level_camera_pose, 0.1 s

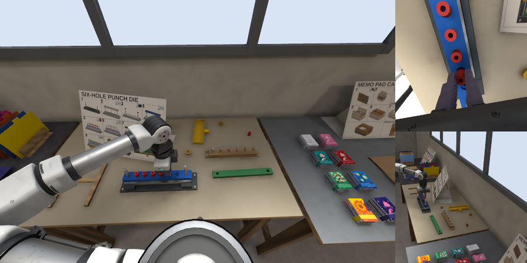R -114 517 303, 0 100 0, -4 0 100, 14. Base. Camera 613, 0 71 71, 100 0 0
R471629326500600500496500600014 B500500500

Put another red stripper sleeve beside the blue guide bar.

R472630326500600500496500600000
